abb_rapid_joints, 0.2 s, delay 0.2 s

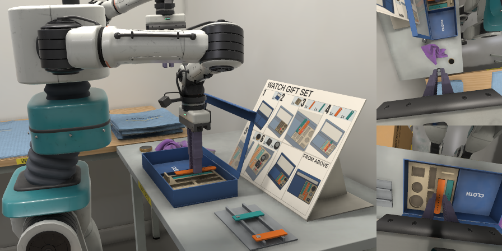R joints 89 19 -107 110 -96 74 -93, 360 -36 57, -1 0 -100, -8 100 0, 21. L joints 131 69 -107 114 112 -104 -40, 370 330 313, 0 0 -100, -100 -8 0, 12. Torso joints 386. Base. Camera 84 -1127 447, 23 95 -23, 97 -24 -4
T_ROB_R: MoveAbsJ [89.0,19.3,-106.8,109.6,-96.5,74.1,-93.2], vmax, fine, tool0;
T_ROB_R: g_MoveTo 20.7;
T_ROB_L: MoveAbsJ [130.9,68.5,-106.7,113.5,112.0,-103.9,-39.6], vmax, fine, tool0;
T_ROB_L: g_MoveTo 11.7;
Set_torso [386.1];
Set_base [0.0,0.0,0.0];

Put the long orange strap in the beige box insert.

T_ROB_R: MoveAbsJ [88.0,19.1,-107.6,109.2,-97.8,73.2,-93.4], vmax, fine, tool0;
T_ROB_R: g_MoveTo 9.7;
Set_base [-0.1,0.0,0.0];
